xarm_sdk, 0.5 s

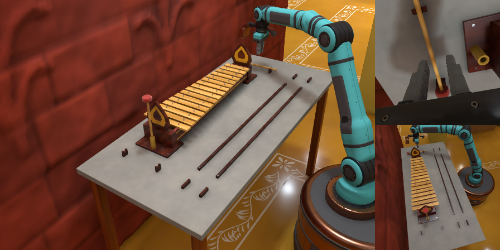R 485 -730 888, 3 -1 -100, 50 86 1, 26. Base. Camera 644 1367 1800, 11 -82 -56, -99 -10 -5
arm.set_servo_cartesian([485.2, -729.6, 888.1, 179.6, 2.0, 149.8])
arm.set_gripper_position(198)
base.move(0.0, 0.0, 0.0)

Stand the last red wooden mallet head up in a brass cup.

arm.set_servo_cartesian([537.9, -783.6, 830.3, 179.9, -0.1, 149.8])
base.move(0.2, 0.1, 0.0)
